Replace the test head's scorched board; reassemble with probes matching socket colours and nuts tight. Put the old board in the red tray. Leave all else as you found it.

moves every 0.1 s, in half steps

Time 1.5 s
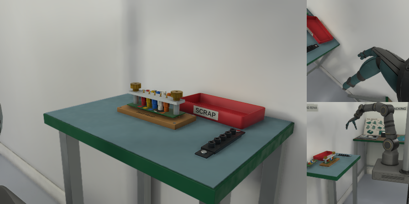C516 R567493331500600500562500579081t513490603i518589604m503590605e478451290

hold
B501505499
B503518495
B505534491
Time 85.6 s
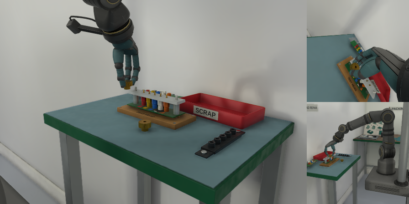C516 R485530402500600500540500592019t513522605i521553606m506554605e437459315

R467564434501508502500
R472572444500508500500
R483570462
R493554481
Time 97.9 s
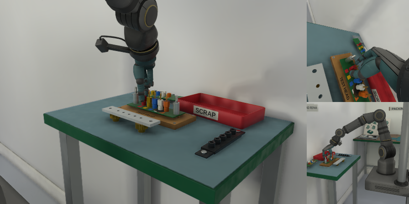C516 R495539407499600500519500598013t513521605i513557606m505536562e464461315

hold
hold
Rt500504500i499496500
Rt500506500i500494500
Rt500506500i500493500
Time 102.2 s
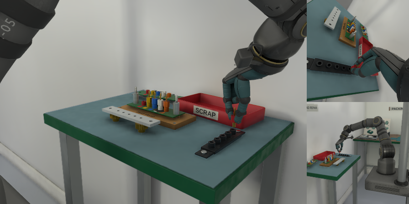C516 R541539371501600501468499595002t513529604i514549606m505538553e491475300

hold
hold
hold
R499498503
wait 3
Rt502510497
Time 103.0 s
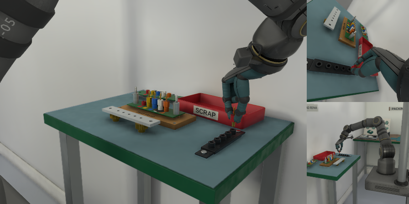C516 R540539371501600501468499595002t513529604i514549606m505538553e491475300

hold
R501502497501500502500
R501504497502500504500
R500506496503500505500
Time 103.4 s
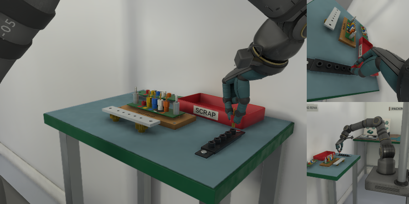C516 R540539371500600502468498595002t513529604i514549606m505538553e491475300

R499506498
R499508498
R500508500
R500508500
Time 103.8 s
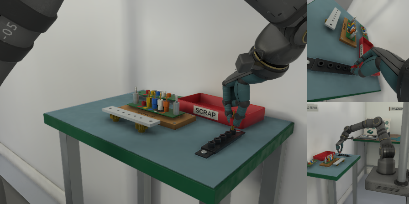C516 R540541370499600503468497595002t513529604i514549606m505538553e492476299

R500508500
R500508500
R500508500
R500506500
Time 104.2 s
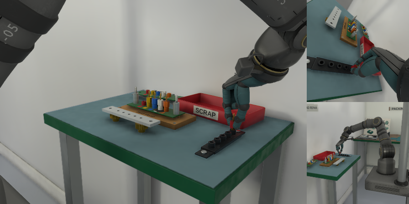C516 R540542370499600503468497595002t513529604i514549606m505538553e492476299

hold
hold
hold
R500502500t501508498i501491497
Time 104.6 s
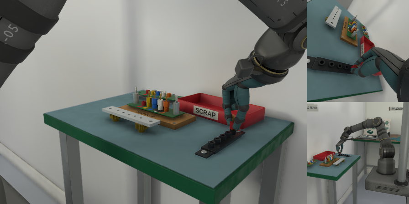C516 R540543370499600502468497595002t513529604i514549606m505538553e492476299

Rt500503499i500497499
Rt500499500i500501500
R501498502t500499500i500501500
R501488502t500498500i500502500
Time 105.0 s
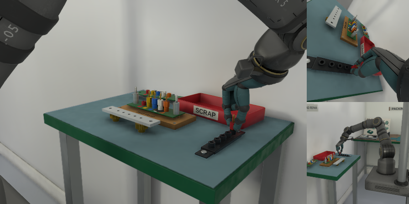C516 R540543370499600502468497595004t513527605i513550606m505538553e492476299

R500472500t500498500i500502500
R500450500t500495500i500506500m500500501
R498436501i500506500m500499504
R489442510500506500500
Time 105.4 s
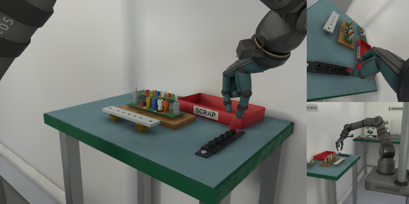C516 R540535370499600503468497595011t513523605i513556606m505537556e490475300

R475458521498512501500m500499506
R450474538497524499500
R427484556497534499500m500500504
R410488567497542499500
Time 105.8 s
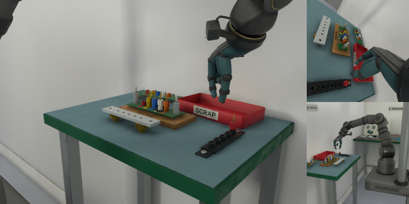C516 R531530377499600501482499598012t513522605i513557606m506536561e483468301

R404492572499544498500
R405492574500546500500m500500501
R408494571500544500500
R421506562498538501500
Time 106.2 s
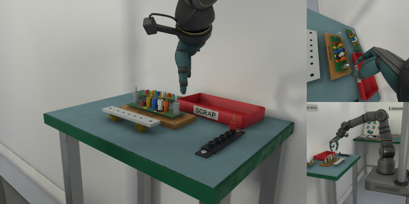C516 R515529390500600501508499600012t513522605i513557606m506536562e466460307

R437522549500530500500
R461542530500518500500
R481552516
R496548504
